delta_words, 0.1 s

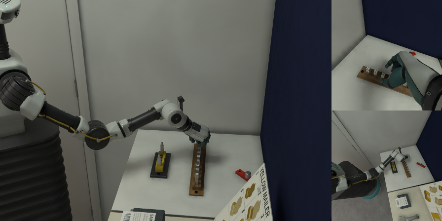R 135 988 1521, 5 91 40, 99 1 -15, 23, tips 15 19 125, 16 70 126, 6 43 74, -10 40 66, -21 39 60. Base. Camera 1081, -1 48 88, 100 1 0

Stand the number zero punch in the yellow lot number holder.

R down 6 tipaway 0 close 7t501508498i501490497m500500499r500500500l500500499 B500500500
